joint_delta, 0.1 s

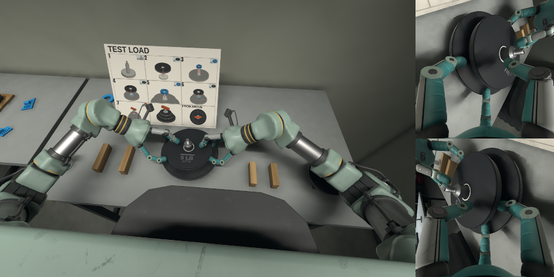R joints 38 29 -55 107 -126 73 -56, 426 28 65, 0 75 -66, 0 -66 -75, 49, tips 0 -33 146, 28 18 146, -27 18 146. L joints 22 44 -26 104 -116 92 -89, 428 173 67, 1 -75 -66, 0 -66 75, 78, tips 0 47 147, 42 -21 146, -43 -20 147. Torso joints 423. Base. Head 5 56. Camera 98 6 626, 55 4 -83, 8 -100 0

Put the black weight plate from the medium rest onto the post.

R487565531543537506487511t500496501i507502501m493502501 L471535547488521486504508t500500500i501497500m495494500 B500500500 E500500
